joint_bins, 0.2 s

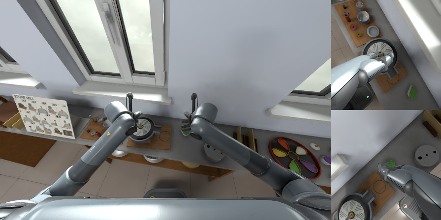R joints 13 43 -40 135 33 -86 149, 465 -64 275, 22 78 -59, 27 -63 -73, 9, tips 71 87 86, 30 110 119, 6 116 126, -18 109 121. L joints 4 33 -29 135 30 -93 135, 465 93 277, 21 -79 -58, -27 -62 74, 48, tips 71 -87 86, 34 -146 92, 6 -157 97, -22 -148 93. Torso joints 771. Base. Head 0 50. Camera 127 1 782, 64 0 -77, 0 -100 0

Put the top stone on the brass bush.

128 128 128 129 128 128 128 25 128 128 128 128 128 128 128 128 128 128 128 128 128 128 128 128 128 128 128 127 128 128 128 128 128 128 128 128 128 128 128 128 128 128 128 108 128 128
